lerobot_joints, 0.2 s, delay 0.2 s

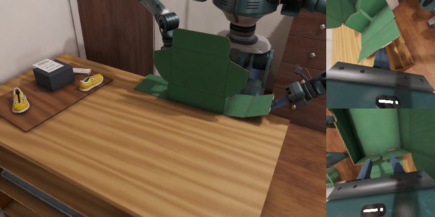R joints 97 37 -110 99 98 -65 146, 467 -124 85, 1 17 -98, 100 4 2, 51. L joints 56 74 -84 97 -44 42 -147, 437 269 37, 24 -75 -62, -61 39 -69, 0. Torso joints 395. Base. Camera 1384 319 653, -71 -38 -59, -48 88 1
{"right_j1.pos": 96.5, "right_j2.pos": 37.1, "right_j3.pos": -109.9, "right_j4.pos": 99.1, "right_j5.pos": 97.7, "right_j6.pos": -64.6, "right_j7.pos": 146.3, "right_grip.pos": 46, "left_j1.pos": 56.1, "left_j2.pos": 74.4, "left_j3.pos": -83.6, "left_j4.pos": 97.4, "left_j5.pos": -44.2, "left_j6.pos": 42.1, "left_j7.pos": -147.1, "left_grip.pos": 0, "t1.pos": 395.4, "forward.pos": 0.0, "left.pos": 0.0, "turn_left.pos": 0.0}

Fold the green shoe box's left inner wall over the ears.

{"right_j1.pos": 95.4, "right_j2.pos": 36.8, "right_j3.pos": -110.8, "right_j4.pos": 98.7, "right_j5.pos": 96.4, "right_j6.pos": -63.4, "right_j7.pos": 146.6, "right_grip.pos": 46, "left_j1.pos": 58.1, "left_j2.pos": 68.9, "left_j3.pos": -82.2, "left_j4.pos": 89.9, "left_j5.pos": -45.0, "left_j6.pos": 45.7, "left_j7.pos": -145.7, "left_grip.pos": 0, "t1.pos": 394.6, "forward.pos": 0.0, "left.pos": 0.0, "turn_left.pos": 0.0}
